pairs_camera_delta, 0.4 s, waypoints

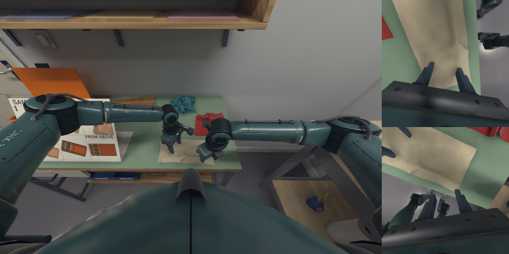R 72 130 553, -8 57 82, 85 -39 36, 45. L -77 97 632, 3 70 72, -47 64 -61, 54. Base. Head 0 48. Camera 576, 0 -67 -74

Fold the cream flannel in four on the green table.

R: position x=-17 y=+4 z=+0 rotation rx=+0.5 ry=+5.1 rz=+5.4 | L: position x=+14 y=-18 z=+8 rotation rx=-1.6 ry=+12.7 rz=+12.1 grip=-3 | base forward=+0 left=+0 turn_left=+0.0
